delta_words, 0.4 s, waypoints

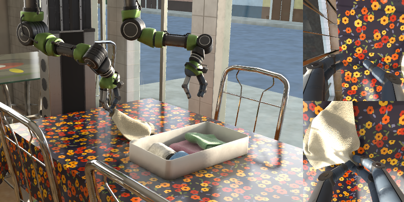R -161 507 1735, 0 100 0, -71 0 -71, 0, tips 0 -7 144, 12 6 146, -12 -4 144. L 206 499 1964, 8 99 -11, -85 0 -53, 46, tips 0 32 145, 12 -31 147, -12 -31 147. Base. Camera 1391, 0 26 97, 100 -2 0

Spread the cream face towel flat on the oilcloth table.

R left 56 near 9 cw 4t500523486i500479489m500486491 L right 0 open 1i500500500m500499500 B500500500
